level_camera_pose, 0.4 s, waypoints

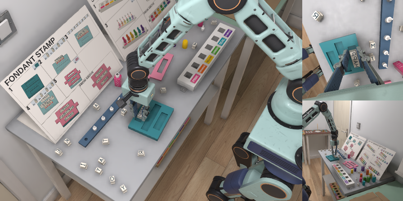R -41 1108 658, 0 100 0, -90 0 44, 26. Base. Camera 1156, 0 84 54, 100 0 0
R490777415500600500410500544026 B500500500

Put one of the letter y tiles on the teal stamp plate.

R483770404500600501410499544026 B499500500
